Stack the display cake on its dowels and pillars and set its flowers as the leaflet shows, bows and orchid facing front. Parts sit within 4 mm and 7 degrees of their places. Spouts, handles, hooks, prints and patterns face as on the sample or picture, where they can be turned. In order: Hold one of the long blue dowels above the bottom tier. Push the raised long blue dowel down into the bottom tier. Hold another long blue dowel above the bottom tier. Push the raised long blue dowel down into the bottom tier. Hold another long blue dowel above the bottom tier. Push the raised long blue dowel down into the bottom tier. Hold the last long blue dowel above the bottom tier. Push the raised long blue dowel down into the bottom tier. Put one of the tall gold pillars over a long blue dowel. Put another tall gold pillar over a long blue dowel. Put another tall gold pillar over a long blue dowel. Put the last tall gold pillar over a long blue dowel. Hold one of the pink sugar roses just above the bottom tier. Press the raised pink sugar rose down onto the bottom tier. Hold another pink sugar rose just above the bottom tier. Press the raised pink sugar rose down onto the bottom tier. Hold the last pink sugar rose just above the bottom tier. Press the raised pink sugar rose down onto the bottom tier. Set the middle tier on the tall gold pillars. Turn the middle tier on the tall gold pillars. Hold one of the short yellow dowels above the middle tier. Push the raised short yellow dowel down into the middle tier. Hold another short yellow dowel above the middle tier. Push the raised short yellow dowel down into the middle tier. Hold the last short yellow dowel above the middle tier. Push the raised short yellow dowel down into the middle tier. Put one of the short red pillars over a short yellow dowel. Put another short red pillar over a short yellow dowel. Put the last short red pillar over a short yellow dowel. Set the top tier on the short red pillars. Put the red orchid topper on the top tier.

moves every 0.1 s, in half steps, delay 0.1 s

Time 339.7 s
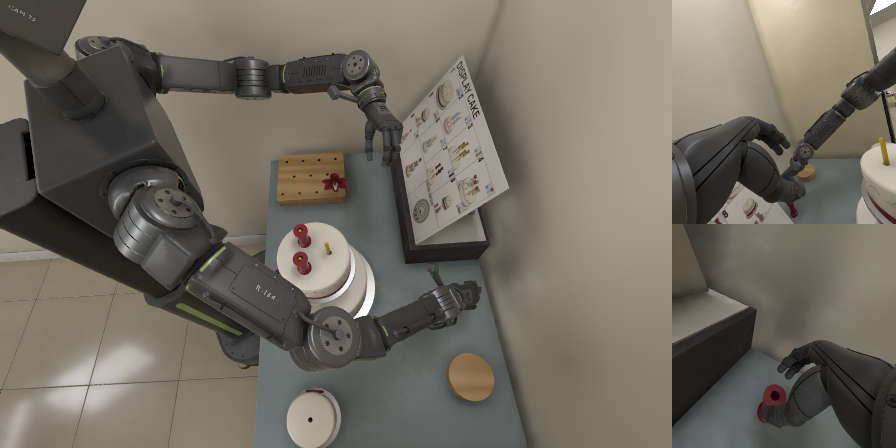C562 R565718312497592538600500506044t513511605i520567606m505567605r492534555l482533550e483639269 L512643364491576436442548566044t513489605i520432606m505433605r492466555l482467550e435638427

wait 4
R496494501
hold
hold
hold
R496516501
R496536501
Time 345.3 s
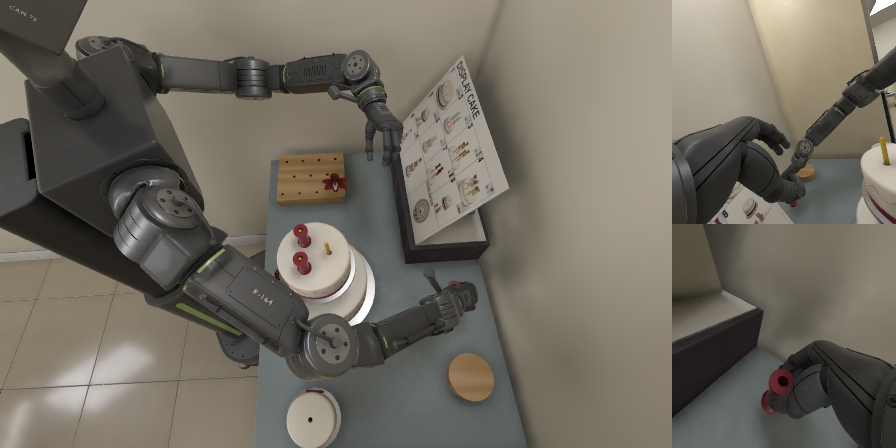C562 R561714310493593537598500518015t513523605i520551606m505551605r492534549l483532545e482638266 L513643364491576436442548565044t513489605i520432606m505433605r492466555l482467550e435638427

R416400468500454500500
R415408472501452502500
R416414476501452502500
R418420484502452501500
R422422489502452501500
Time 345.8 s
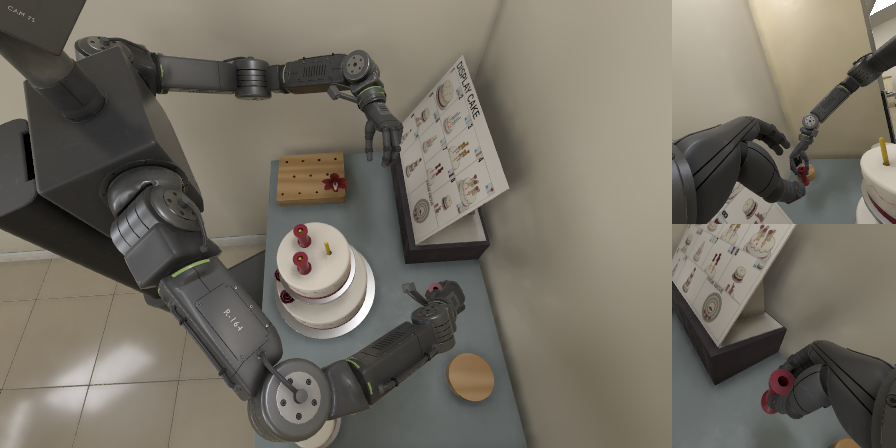C562 R545696304483593533589500545015t513523605i520551606m505551605r492534549l483532545e474622248 L512643364491576436442548566044t513489605i520432606m505433605r492466555l482467550e435638427

R424424497502452501500
R426426502501452502500
R427430508501452502500
R427430514501452502500 L496498501
R426430519502452501500
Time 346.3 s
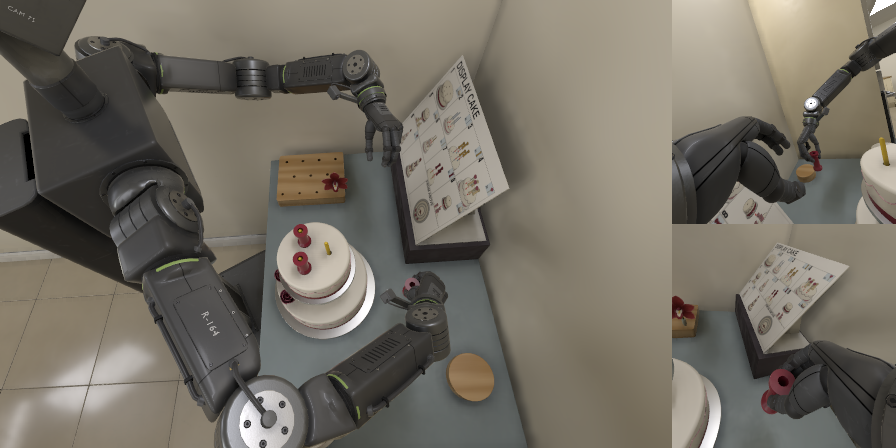C562 R528680303472593524566500575015t513523605i520551606m505551605r492534549l483532545e469607241 L512643364491576436442548566044t513489605i520432606m505433605r492466555l482467550e435638427

R427428523502452499500
R427428527502452499500
R423428530501452502500
R419426536501452502500
R416422540501452502500
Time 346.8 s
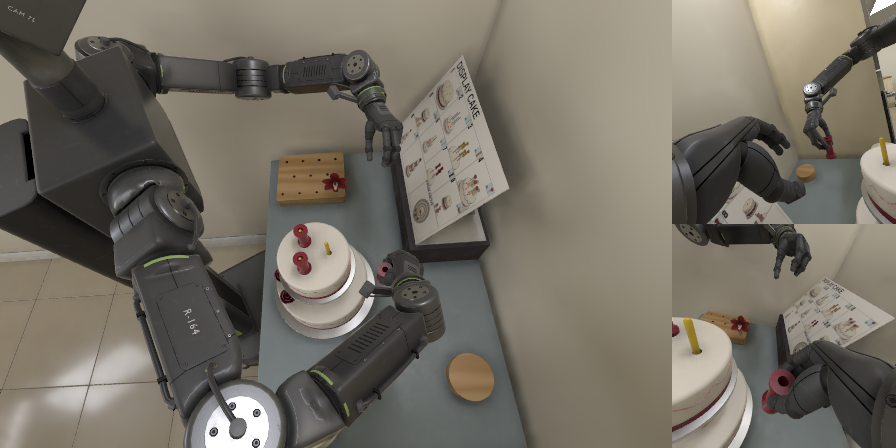C562 R512665308465593514536500593015t513523605i520551606m505551605r492534549l483532545e466596240 L512643364491576436442548566044t513489605i520432606m505433605r492466555l482467550e435638427

R411418546501452502500
R406418550501454502500
R404420550500456500500
R403428548500460500500
R420452539501468502500
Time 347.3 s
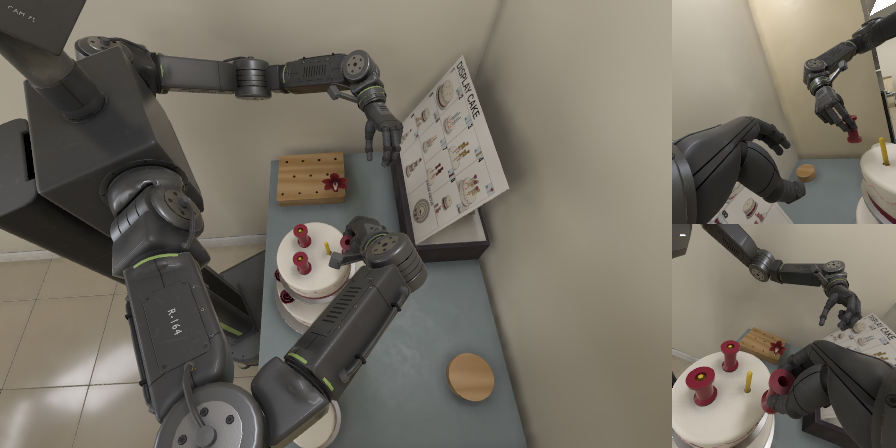C562 R493648317462593501504501600015t513523605i520551606m505551605r492534549l483532545e464591239 L512643364491576436442548566044t513489605i520432606m505433605r492466555l482467550e435638427

R440478530502476501500
R466496518502486501500
hold
R492500502
hold
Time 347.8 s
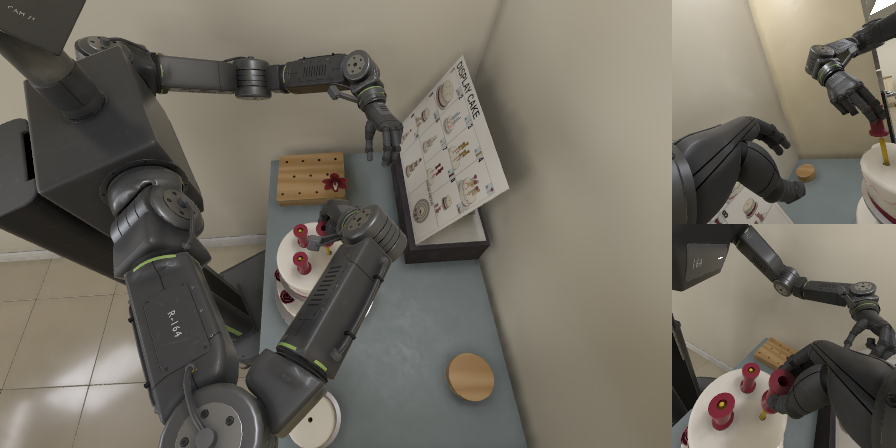C562 R484645321462593496490500599015t513523605i520551606m505551605r492534549l483532545e465592239 L512643364491576436442548566044t513489605i520432606m505433605r492466555l482467550e435638427

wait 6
R496500501
hold
hold
R494506500498500499500
R492514500495500497500
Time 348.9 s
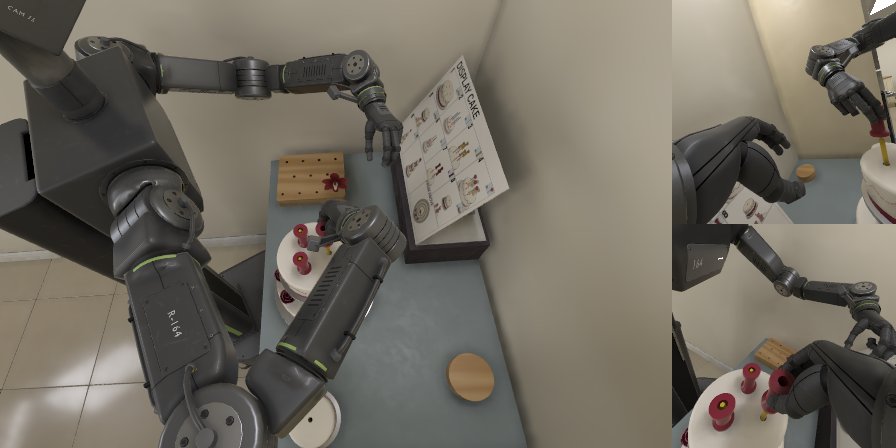C562 R483645321462592496490500599015t513523605i520551606m505551605r492534549l483532545e465592239 L512643364491576436442548566044t513489605i520432606m505433605r492466555l482467550e435638427

R492522500
R494528502
R496536501
R498546501
R498554501
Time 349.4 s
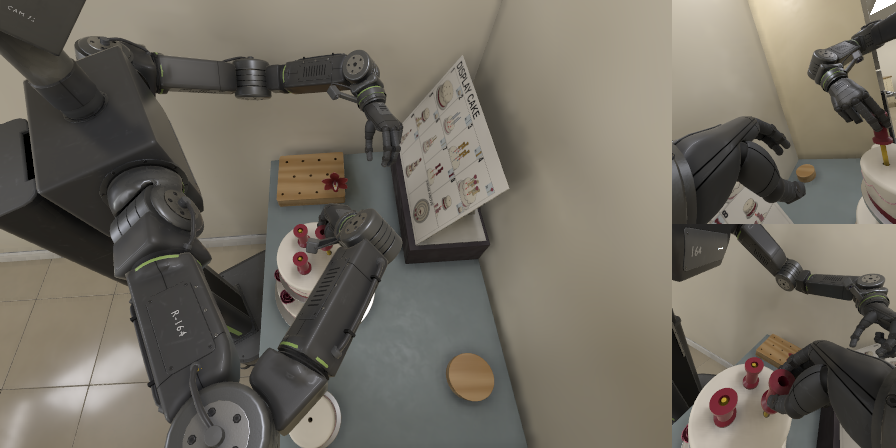C562 R483650321463593494490502599015t513523605i520551606m505551605r492534549l483532545e465594240 L512643364491576436442548566044t513489605i520432606m505433605r492466555l482467550e435638427

R498558501
R498550501
R501538502
R501522502
hold
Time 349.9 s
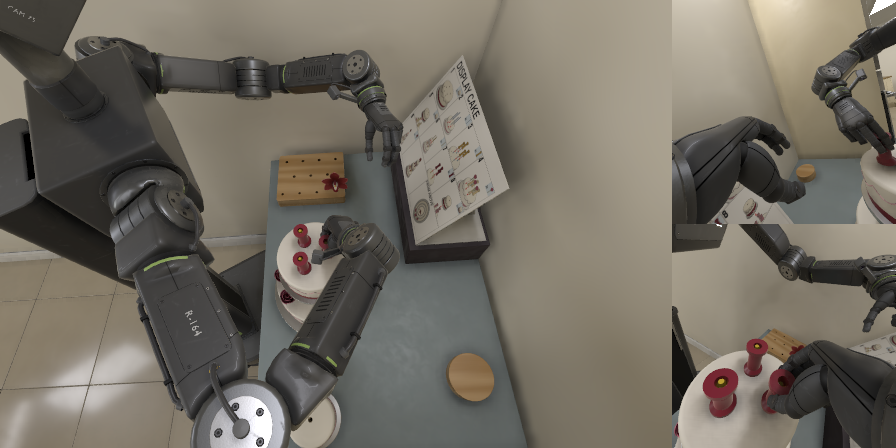C562 R483661321463593494490502599015t513523605i520551606m505551605r492534549l483532545e467599240 L512643364491576436442548566044t513489605i520432606m505433605r492466555l482467550e435638427

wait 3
Rt500509498i499496499m500497499
Rt499500500i500499500m500499500
Rt500499500i500501500m500501500
Rt500499500i500502500m500502500
Rt500499500i500502500m500503500
